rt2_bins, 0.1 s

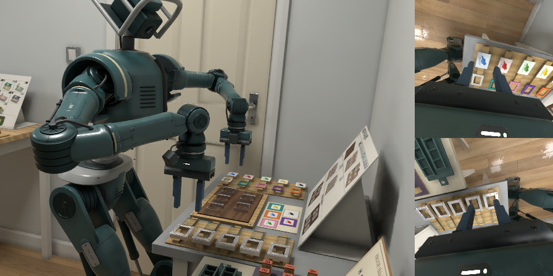R 354 -297 910, 0 -1 -100, -100 -1 0, 43. L 335 267 868, 1 1 -100, 100 -1 1, 43. Base. Camera 648 -1158 1282, -28 93 -22, 95 30 6

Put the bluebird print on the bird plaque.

0 128 128 128 128 128 128 155 127 128 122 128 128 128 154 128 128 128
